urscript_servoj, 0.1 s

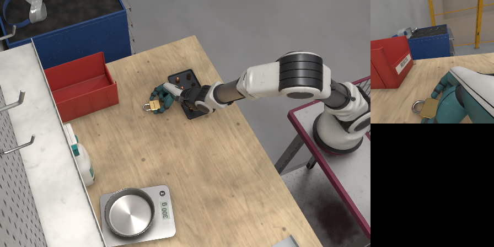R joints -2 38 -36 120 27 -20 66, 823 -445 15, 67 -10 -74, -15 -99 0, 27, tips 16 20 124, 15 79 126, 6 44 73, -10 40 65. Camera 1106 343 1300, -23 -45 -86, -91 41 3
servoj([-0.0356, 0.6612, -0.6220, 2.1006, 0.4654, -0.3536, 1.1483])
rq_move(184)
set_thumb([0.016, 0.020, 0.124])
set_index([0.015, 0.079, 0.126])
set_middle([0.006, 0.044, 0.073])
set_ring([-0.010, 0.040, 0.065])

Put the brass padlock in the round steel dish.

servoj([-0.0324, 0.6616, -0.6193, 2.1005, 0.4640, -0.3557, 1.1501])
rq_move(197)
set_thumb([0.015, 0.018, 0.124])
set_index([0.015, 0.075, 0.125])
